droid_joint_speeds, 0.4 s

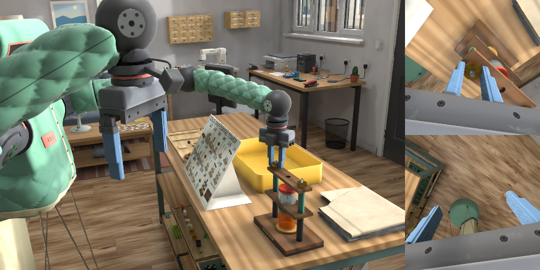R joints 147 81 -118 101 -76 116 -134, 587 -654 520, 0 0 -100, -43 -90 0, 110. L joints 96 17 -96 74 -83 87 -75, 913 -35 234, 0 0 -100, 76 -65 0, 27. Torso joints 648. Base. Camera 707 -1216 742, -3 95 -32, 100 2 -5

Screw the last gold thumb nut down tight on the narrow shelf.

[0.00, 0.00, 0.00, 0.00, 0.00, 0.00, 0.00, 0.00, -0.05, 0.00, 0.08, 0.00, -0.06, 0.06, -1.99, 0.84, 0.000, 0.000, 0.000, 0.000]
